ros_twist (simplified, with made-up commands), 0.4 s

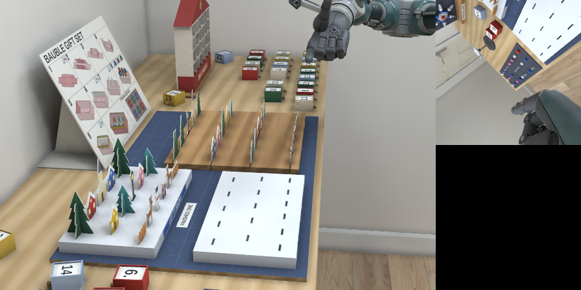R 446 8 365, 9 89 45, 28 41 -87, 72, tips 15 -12 123, 15 106 124, 6 44 74, -10 40 66, -21 39 60. Base. Camera 498 1237 654, 11 -91 -39, -99 -11 -2

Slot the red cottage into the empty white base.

twist: {linear: {x: 0.199, y: -0.182, z: 0.116}, angular: {x: 1.72, y: 1.77, z: -0.61}}
gripper: {position: 0.072}
thumb: {thumb_x: 0.000, thumb_y: 0.000, thumb_z: 0.000}
index: {index_x: 0.000, index_y: 0.000, index_z: 0.000}
middle: {middle_x: 0.000, middle_y: 0.000, middle_z: 0.000}
ring: {ring_x: 0.000, ring_y: 0.000, ring_z: 0.000}
little: {little_x: 0.000, little_y: 0.000, little_z: 0.000}
cmd_vel: {linear: {x: 0.000, y: 0.000}, angular: {z: 0.000}}
